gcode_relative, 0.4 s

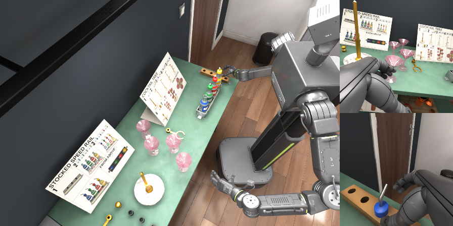R 248 -449 78, 61 -26 -75, -28 -95 10, 55, tips 13 6 105, 20 73 105, 5 73 106, -8 34 55, -18 33 50. L 404 352 202, -15 -76 -64, -98 19 0, 81, tips 13 11 103, 17 -89 104, 3 -90 105, -10 -90 102, -24 -88 86. Base. Camera 642 634 1205, 2 -54 -84, -100 1 -3

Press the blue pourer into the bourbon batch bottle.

T1 G91 G1 X7.7 Y-4.2 Z-9.5 A0.0 B0.0 C0.0 S44.9
T1 M100 (thumb) 0.1 4.9 0.0
T1 M100 (index) 0.0 -5.1 0.0
T1 M100 (middle) -0.8 -5.2 0.2
